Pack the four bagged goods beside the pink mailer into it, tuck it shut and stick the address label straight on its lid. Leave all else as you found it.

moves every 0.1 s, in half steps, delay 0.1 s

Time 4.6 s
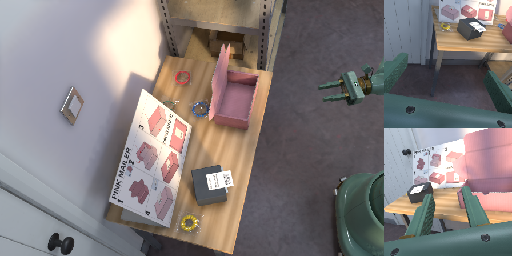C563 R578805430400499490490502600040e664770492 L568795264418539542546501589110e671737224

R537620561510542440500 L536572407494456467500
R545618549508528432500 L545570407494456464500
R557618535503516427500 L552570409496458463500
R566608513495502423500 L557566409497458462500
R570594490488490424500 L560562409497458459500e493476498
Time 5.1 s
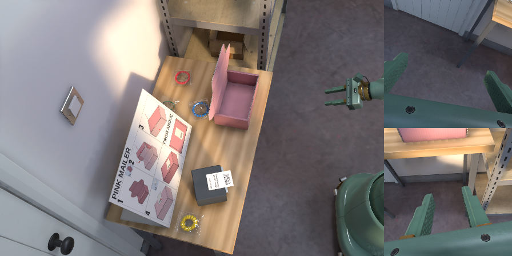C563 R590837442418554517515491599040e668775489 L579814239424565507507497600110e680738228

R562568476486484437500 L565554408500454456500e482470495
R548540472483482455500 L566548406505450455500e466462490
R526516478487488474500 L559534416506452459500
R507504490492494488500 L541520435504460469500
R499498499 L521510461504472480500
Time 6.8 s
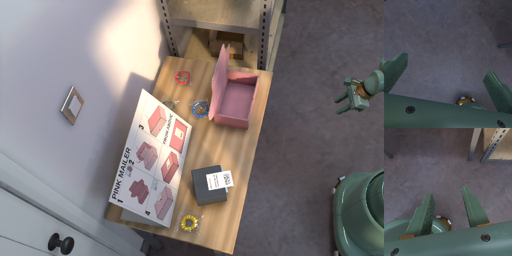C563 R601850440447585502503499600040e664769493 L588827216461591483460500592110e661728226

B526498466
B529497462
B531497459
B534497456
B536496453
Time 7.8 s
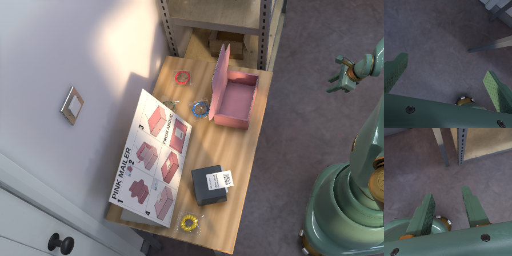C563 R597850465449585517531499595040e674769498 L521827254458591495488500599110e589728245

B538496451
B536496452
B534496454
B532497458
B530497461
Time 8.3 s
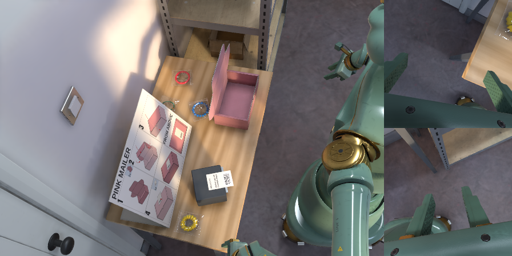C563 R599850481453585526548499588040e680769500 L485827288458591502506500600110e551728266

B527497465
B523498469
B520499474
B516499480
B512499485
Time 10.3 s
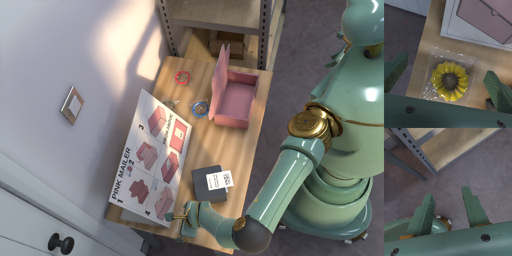C563 R603850496459585534562499578040e685769500 L448847327459591509520500598110e506741295

L500514500
hold
hold
L501500499
hold
L500500500500500500460
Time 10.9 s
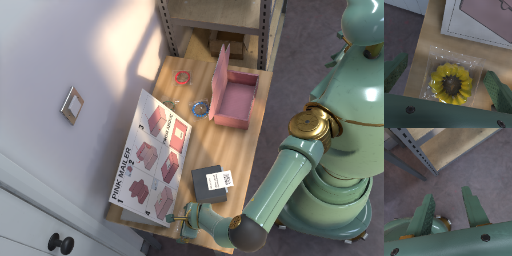C563 R603850496459585534562499578040e685769500 L448851327458591509520500598110e504743297

L500498500500500500460
L500498500500500500460
L501500499500500500490
L500496500500500500490
L498476507500500500490
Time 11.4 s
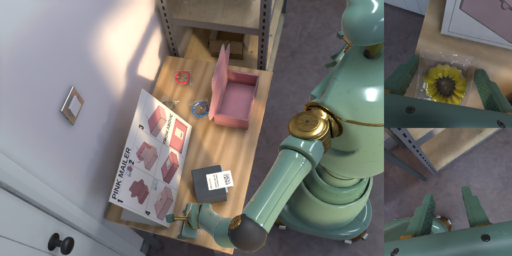C563 R603850496459585534562499578040e685769500 L448851327459591509520500598081e504743297

L499452517
L499430537
L496416555
L496414566e516486491
L498418572e507496496
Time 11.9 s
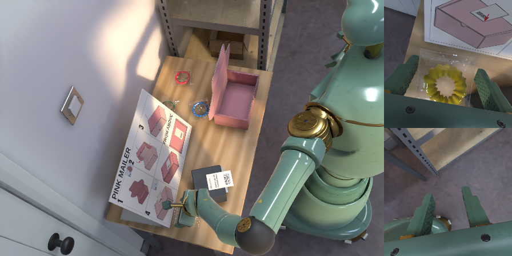C563 R603850496459585534562499578040e685769500 L447835336458591508520500598081e508738294

L504420586e497498500
L516426594504500496460e487500507
L515426590503500497460e480506513
L510448564501500499460
L502478528501498499469
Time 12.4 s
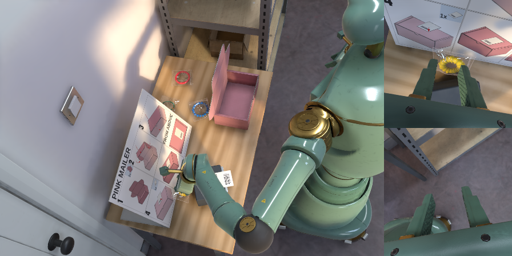C563 R603850496459585534562499578040e685769500 L448816355458591509521501598031e507737295

L500496506
hold
L500498500500500500540
L500500500500500500540
L500500500500500500540
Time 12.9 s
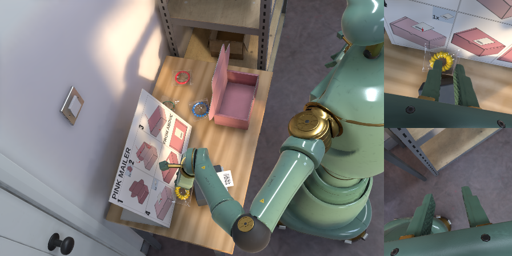C563 R603850496459585534562499578040e685769500 L449813358459591509520500598033e506738296

L500500500500500500540
L500498500500500500540
L500498500500500500530
hold
hold
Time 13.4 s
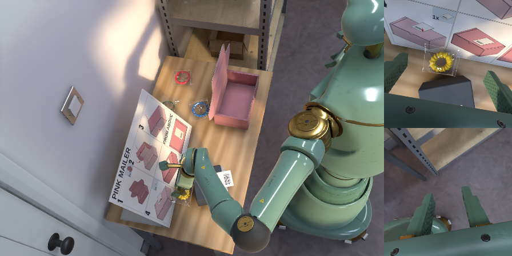C563 R603850496459585534562499578040e685769500 L449813358459591509520500598110e506738296

L500502500
L499522499499498496500
L497544497498498491500
L493566495498496486500
L492578497498494483500
L492576497498496486500
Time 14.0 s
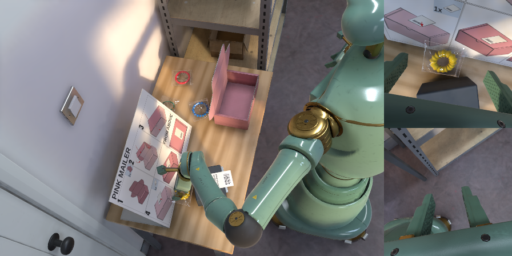C563 R603850496459585534562499578040e685769500 L447824358466594507518500598110e502739299

L494566497498496489500
L497554497
L499546499
L497542500500500500500
L497542500
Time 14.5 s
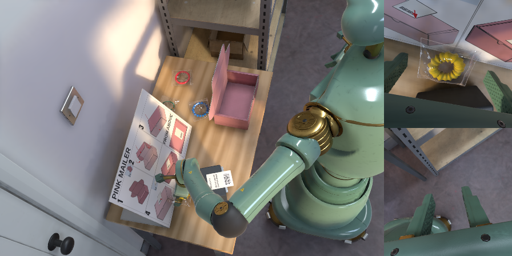C563 R603850496459585534562499578040e685769500 L446840357473596505516500599110e494744306

L497538500
L497532500
L500524500
L500516500
L500508500
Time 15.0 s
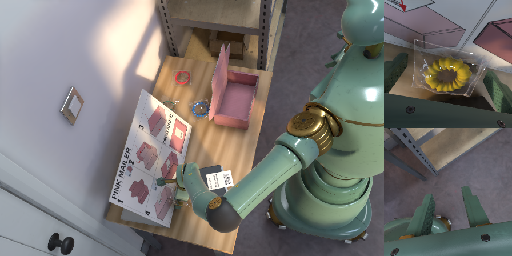C563 R603850496459585534562499578040e685769500 L445849357473596505516500599110e490748310

hold
hold
L501500499500500500460
L500500500500500500460
L500498500500500500460
L500498500500500500490
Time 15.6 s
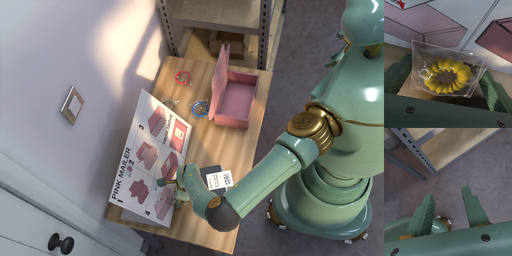C563 R603850496459585534562499578040e685769500 L445850357473596505516500599094e490749310

L500496500500500500490
L497478503500500500490
L494452508
L492424521499502499500
L490406534
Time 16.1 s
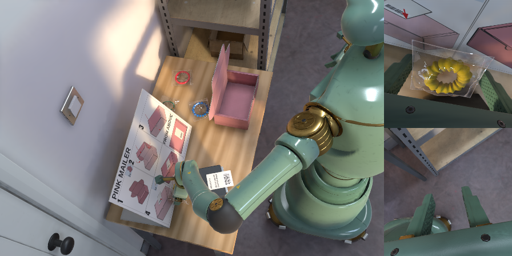C563 R603850496459585534562499578040e685769500 L444843358473596504516500599094e491747309

L495402548497504500500
L502404558497504500500
L510408564497504500500
L517414569500504500500
L525418572500504500500
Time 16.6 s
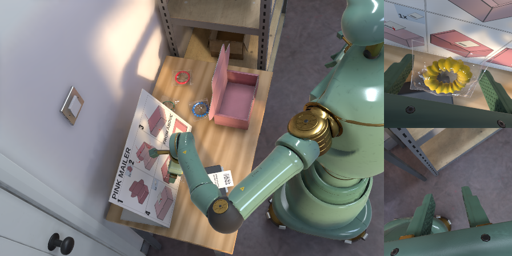C563 R603850496459585534562499578040e685769500 L445818372473596504519502598094e491744308

L534420575499504499500
L541424574
L548428573500502500500e467494544
L554432570500502500500
L559434570499502501500
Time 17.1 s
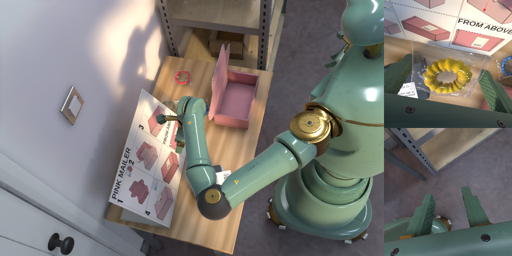C563 R603850496459585534562499578040e685769500 L453800390473596504522502598094e485744317

L567440569499502501500
L574444568500502500500
L581454564500502500500
L585466563
L589486562501500501500
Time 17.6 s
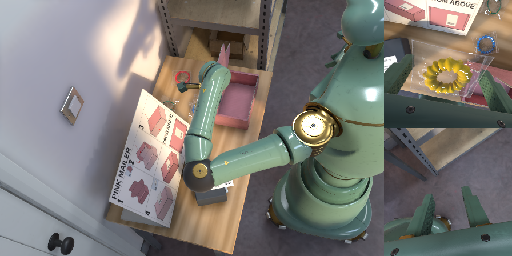C563 R603850496459585534562499578040e685769500 L474784409471596505523502597094e476740334

L592506559
L584534559
L571556557501502499500
L557574559
L543582561504500499500
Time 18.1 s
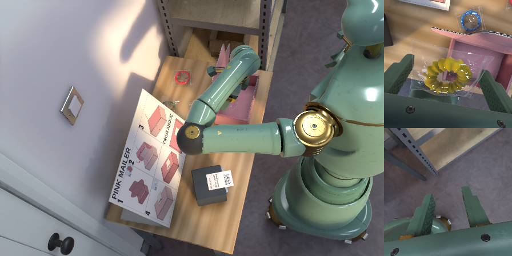C563 R603850496459585534562499578040e685769500 L493789424470595505523502597094e471738360

L533586565
L526588566501502499500
L521586570
L515584573
L512570563
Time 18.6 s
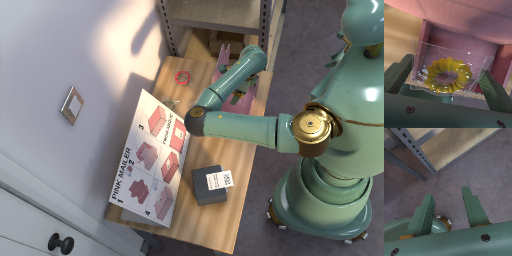C563 R603850496459585534562499578040e685769500 L502813443471596506524502597094e474752380

L508554547504502499500
L503530524
L501512507
hold
hold
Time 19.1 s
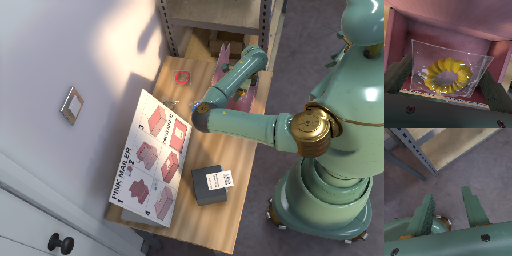C563 R603850496459585534562499578040e685769500 L503823451472596507525500597094e479762388

L494520503500500503500
L490544504500500506500
L488562505501500507500
L487568507504502507500
L487564504505502509500
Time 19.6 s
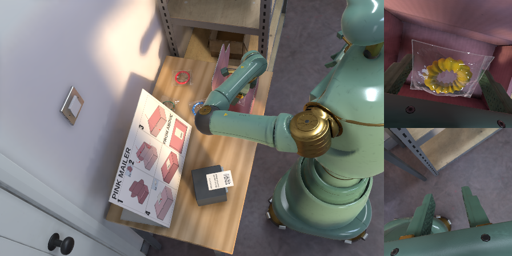C563 R603850496459585534562499578040e685769500 L501833452468594507525501597094e480767389

L489556502504502507500
L491544502
L494532503500500503500
L497524503501500501500
L497524500
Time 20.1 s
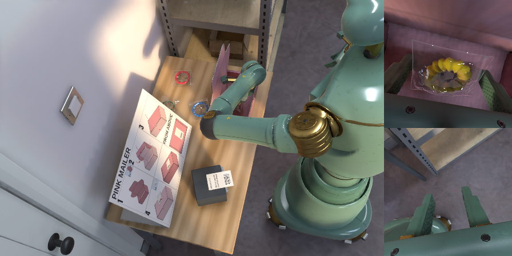C563 R603850496459585534562499578040e685769500 L499845453464593509526500597094e484775388

L497522500
L497520500
L500512500
L501508499
hold
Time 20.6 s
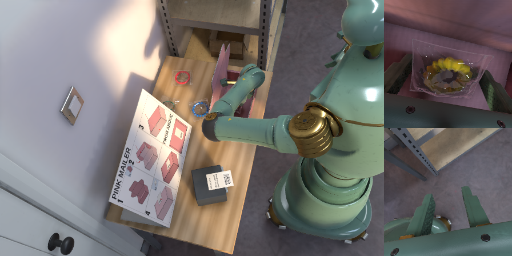C563 R603850496459585534562499578040e685769500 L498849454464593510526500597094e485777388

L501506499
L501506499500500500516
hold
hold
hold
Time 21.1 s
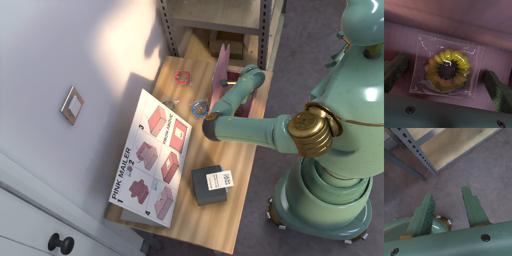C563 R603850496459585534562499578040e685769500 L498851454464593509526500597110e485778388

L501494499
L503478497
L507456496
L513434496
L516418494
L516418479499500501500
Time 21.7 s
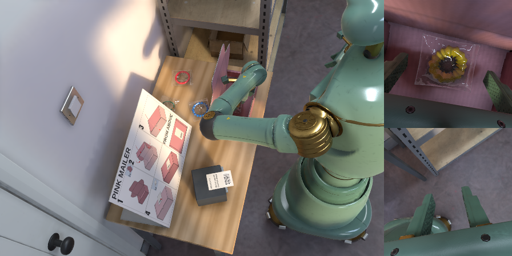C563 R603850496459585534562499578040e685769500 L499842453464593510526500597110e483774388

L511426462500500503500
L503454438501500507500
L496484416501498510500
L492502409501498510500
L491508413500500508500
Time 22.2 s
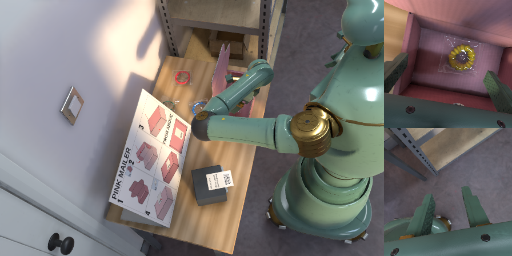C563 R603850496459585534562499578040e685769500 L502827441460591511526499597110e477765381

L487520436501500507500
L482532460
L478540482
L478542496499500501500
L481538503
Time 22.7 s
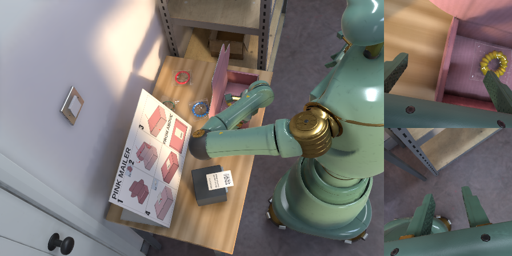C563 R603850496459585534562499578040e685769500 L498832427455589512526499597110e476768367

L486530505
L491518502
hold
hold
hold
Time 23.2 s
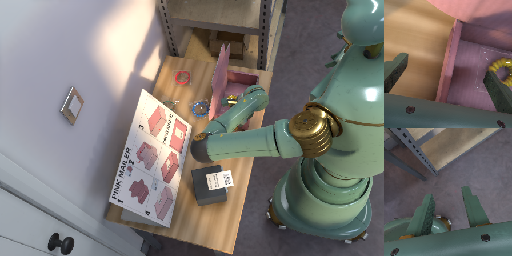C563 R603850496459585534562499578040e685769500 L494840427455588512526500597110e477770367

hold
L500498500500500500460
L500498500500500500460
L500498500500500500460
L501500499500500500460
L501500499500500500460
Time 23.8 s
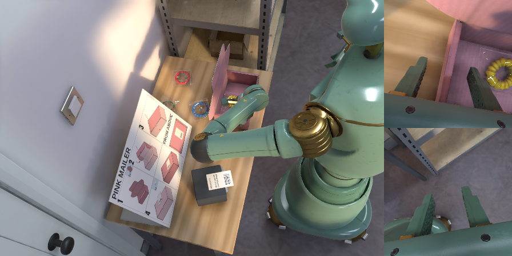C563 R603850496459585534562499578040e685769500 L494840427455588512526500597059e477770367

L500500500500500500469
hold
hold
L503498500
L514498512
L526500525
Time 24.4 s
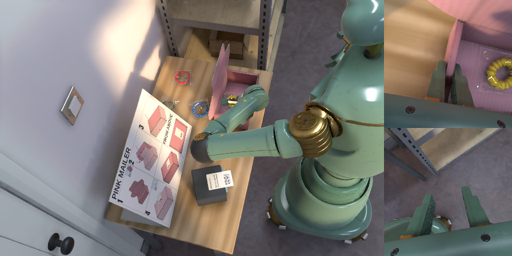C563 R603850496459585534562499578040e685769500 L494840427455588512526500597009e477770367

L531500534
L533498532
L533498532
L533500532
L530500530
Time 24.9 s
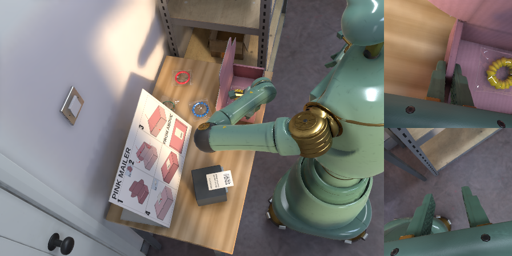C563 R603850496459585534562499578040e685769500 L502840435455588512526500597009e480773378

L523498525
L514498515
hold
hold
L501500499
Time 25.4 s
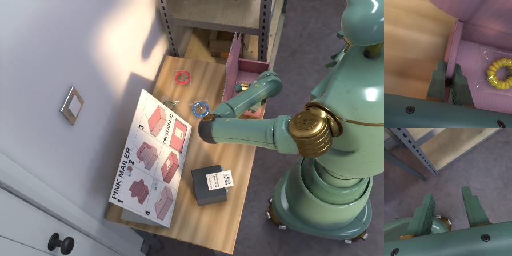C563 R603850496459585534562499578040e685769500 L507840441455588512526500597009e482774385

L501500499500500500540
L500500500500500500540
L500498500500500500540
L500498500500500500540
L501498499500500500540
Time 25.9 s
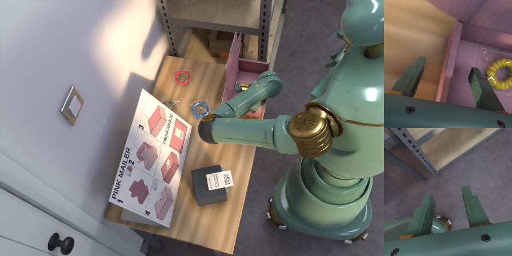C563 R603850496459585534562499578040e685769500 L507840441455588512526500597077e482775385

L500500500500500500521
L500500500
hold
L501496499
L503474497
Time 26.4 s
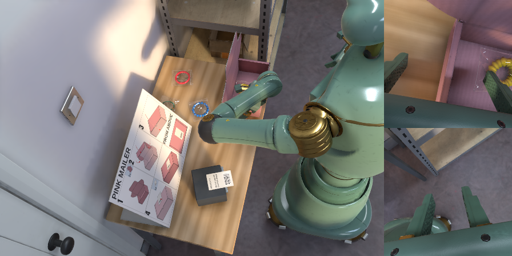C563 R603850496459585534562499578040e685769500 L507840441455588512526500597110e482774385

L505448493500502500500
L502422487499508499500
L495404480497512497500
L486398473496518496500
L473402468495524494500
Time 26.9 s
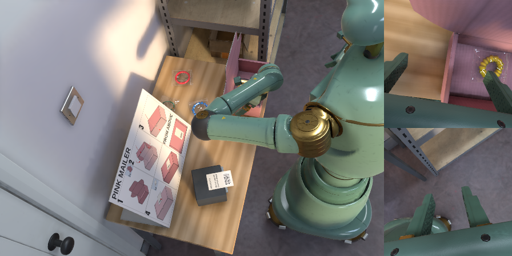C563 R603850496459585534562499578040e685769500 L507822438457589515532500595110e478765383

L458408466492528491500
L445418464492530488500
L429432467492534488500
L416446474492536486500
L404468485493538487500
